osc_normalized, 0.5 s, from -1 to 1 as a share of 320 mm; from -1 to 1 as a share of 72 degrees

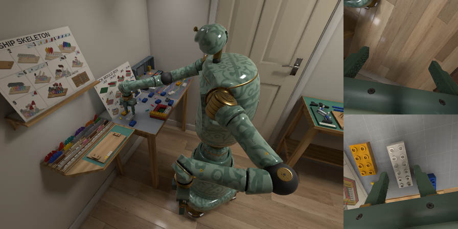R 626 -131 52, 0 0 -100, -97 26 0, 46. L 216 470 84, 0 0 -100, 0 100 0, 110. Base. Camera 227 824 792, 8 -79 -61, -100 -10 0

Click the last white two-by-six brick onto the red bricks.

[-0.002, 0.000, -0.063, 0.000, 0.000, 0.000, 0.16, 0.000, 0.000, 0.000, 0.000, 0.000, 0.000, -1.00, 0.000, 0.000, 0.000]
